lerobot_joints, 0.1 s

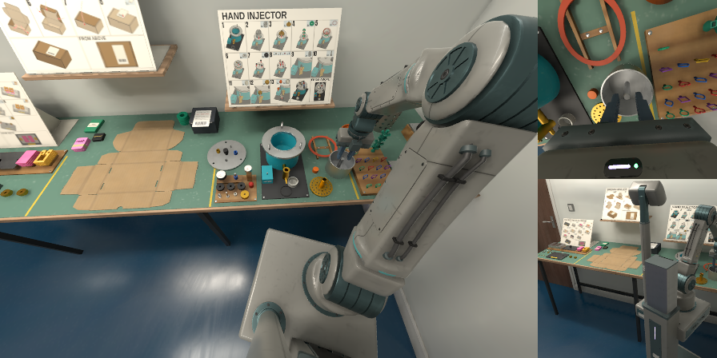R joints 6 21 7 114 -4 45 -5, 503 -1 87, 0 0 -100, 14 -99 0, 28. Torso joints 464. Base. Camera -9 168 635, 51 14 -85, 26 -97 0
{"j1.pos": 6.1, "j2.pos": 20.7, "j3.pos": 7.1, "j4.pos": 114.4, "j5.pos": -3.6, "j6.pos": 45.3, "j7.pos": -5.1, "grip.pos": 26, "t1.pos": 464.0, "forward.pos": 0.0, "left.pos": 0.0, "turn_left.pos": 0.0}

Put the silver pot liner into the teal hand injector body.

{"j1.pos": 5.8, "j2.pos": 22.5, "j3.pos": 6.9, "j4.pos": 115.4, "j5.pos": -4.0, "j6.pos": 42.4, "j7.pos": -4.7, "grip.pos": 26, "t1.pos": 464.0, "forward.pos": 0.0, "left.pos": 0.0, "turn_left.pos": 0.0}
